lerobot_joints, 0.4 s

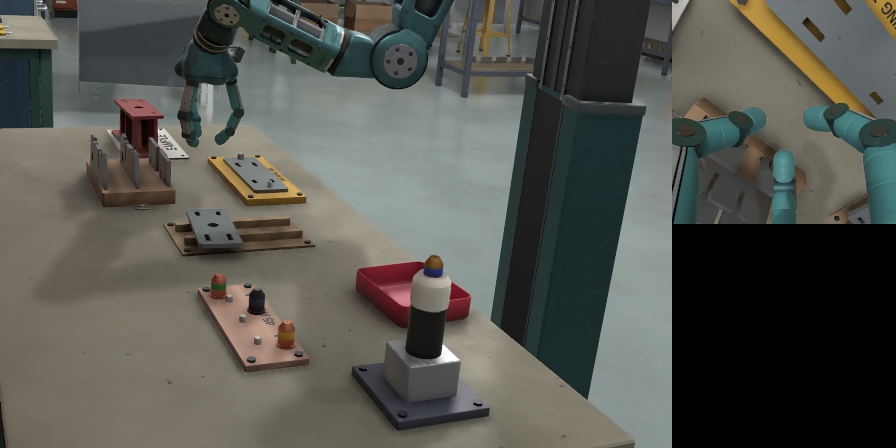R joints 2 14 99 -38 -90 -125, 486 -87 83, 2 -5 -100, -43 90 -5, 36, tips 0 -25 152, 23 13 153, -24 14 153. Torso joints 778. Base. Camera 538 1389 461, -18 -93 -33, -98 16 8
{"j1.pos": 1.7, "j2.pos": 14.1, "j3.pos": 98.8, "j4.pos": -37.7, "j5.pos": -90.2, "j6.pos": -125.2, "grip.pos": 24, "thumb_x.pos": 0.0, "thumb_y.pos": -24.9, "thumb_z.pos": 152.3, "index_x.pos": 22.8, "index_y.pos": 13.2, "index_z.pos": 152.9, "middle_x.pos": -23.8, "middle_y.pos": 13.7, "middle_z.pos": 152.6, "t1.pos": 777.6, "forward.pos": 0.0, "left.pos": 0.0, "turn_left.pos": 0.0}

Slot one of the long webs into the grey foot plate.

{"j1.pos": -0.1, "j2.pos": 26.8, "j3.pos": 82.3, "j4.pos": -31.1, "j5.pos": -82.1, "j6.pos": -131.7, "grip.pos": 8, "thumb_x.pos": 0.0, "thumb_y.pos": -13.0, "thumb_z.pos": 147.3, "index_x.pos": 6.1, "index_y.pos": 4.0, "index_z.pos": 144.9, "middle_x.pos": -7.0, "middle_y.pos": 4.6, "middle_z.pos": 145.1, "t1.pos": 777.6, "forward.pos": 0.2, "left.pos": 0.0, "turn_left.pos": 0.0}
